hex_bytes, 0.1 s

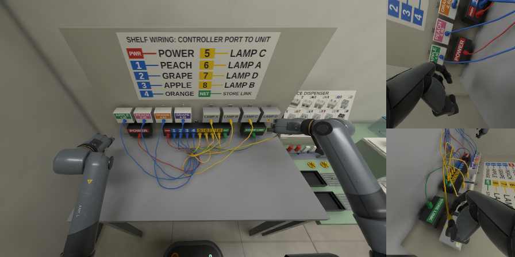R 409 442 460, 20 62 76, -98 8 19, 0, tips 16 34 107, 25 56 110, 6 45 63, -14 43 56. L -414 480 354, -52 81 27, -23 18 -96, 16, tips 17 -24 108, 26 -68 109, 6 -44 75, -13 -40 66. Base. Camera 622, 0 70 72, 100 0 0

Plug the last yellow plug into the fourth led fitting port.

7DF8168877E77FA7ECFFF7F47C682780083382D80080C7F37FF80C7F4800800800800800800D5F800800800800800800800800800800800800800800800
